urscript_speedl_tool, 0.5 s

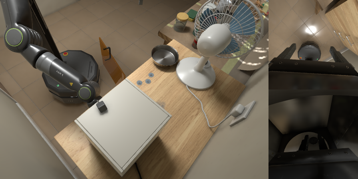R -9 607 147, 57 46 -68, -77 0 -64, 28. L 68 549 953, 0 100 0, 3 0 -100, 110. Camera 705, 5 86 51, 100 -6 0

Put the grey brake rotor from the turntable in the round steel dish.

speedl(in_tool([-0.011, 0.000, -0.026, 0.00, 0.00, 0.00]), a=5) # right
rq_move(196) # right
speedl(in_tool([0.000, 0.000, 0.000, 0.00, 0.00, 0.00]), a=5) # left
rq_move(0) # left
